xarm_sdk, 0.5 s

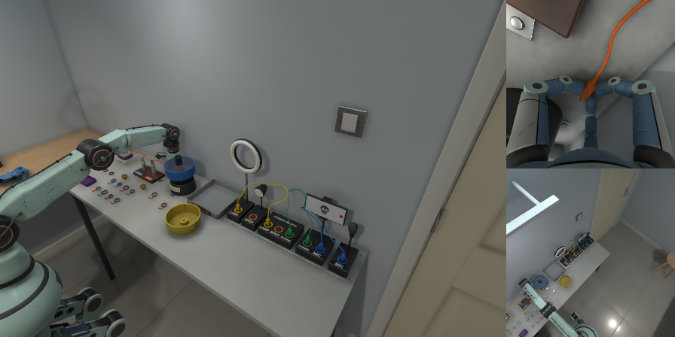R 691 -5 -1, 8 0 -100, 100 1 8, 16, tips 0 -17 131, 13 8 130, -13 8 131. Base. Camera -77 -1017 818, 68 49 -54, 57 -82 -1
arm.set_servo_cartesian([690.5, -5.0, -0.5, 175.7, -0.1, 90.7])
arm.set_gripper_position(95)
arm.move_thumb(0.0, -17.3, 131.3)
arm.move_index(12.6, 8.2, 130.5)
arm.move_middle(-13.0, 8.5, 130.7)
base.move(0.0, 0.0, 0.0)

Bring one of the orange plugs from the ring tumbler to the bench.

arm.set_servo_cartesian([691.1, -3.2, 13.6, 175.7, -0.1, 90.7])
arm.set_gripper_position(6)
arm.move_thumb(0.0, -14.9, 130.4)
arm.move_index(11.5, 6.5, 129.7)
arm.move_middle(-11.9, 6.9, 129.9)
base.move(0.0, -0.1, 0.0)
